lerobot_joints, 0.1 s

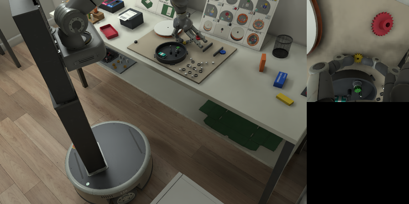R joints -8 60 5 84 -28 40 71, 681 104 858, 6 -9 -99, 55 -83 11, 17, tips 0 -21 158, 30 125 157, 0 19 160, -30 125 157. Torso joints 882. Base. Camera -29 -1152 1847, 24 65 -72, 90 -43 -9
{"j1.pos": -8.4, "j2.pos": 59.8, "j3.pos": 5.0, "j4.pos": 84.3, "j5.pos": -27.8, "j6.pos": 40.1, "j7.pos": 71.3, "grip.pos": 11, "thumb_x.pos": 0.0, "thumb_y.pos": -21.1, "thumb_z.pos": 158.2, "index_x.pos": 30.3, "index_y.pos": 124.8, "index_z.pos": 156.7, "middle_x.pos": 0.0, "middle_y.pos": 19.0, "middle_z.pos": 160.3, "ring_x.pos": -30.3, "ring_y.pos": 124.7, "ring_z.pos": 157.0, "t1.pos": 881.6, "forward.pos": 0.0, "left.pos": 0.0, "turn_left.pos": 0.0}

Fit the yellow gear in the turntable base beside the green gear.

{"j1.pos": -8.4, "j2.pos": 59.9, "j3.pos": 5.0, "j4.pos": 84.3, "j5.pos": -27.8, "j6.pos": 40.2, "j7.pos": 71.3, "grip.pos": 1, "thumb_x.pos": 0.0, "thumb_y.pos": -21.1, "thumb_z.pos": 157.2, "index_x.pos": 30.3, "index_y.pos": 122.8, "index_z.pos": 158.6, "middle_x.pos": 0.0, "middle_y.pos": 15.0, "middle_z.pos": 158.3, "ring_x.pos": -30.3, "ring_y.pos": 123.8, "ring_z.pos": 158.0, "t1.pos": 881.6, "forward.pos": 0.0, "left.pos": 0.0, "turn_left.pos": 0.0}
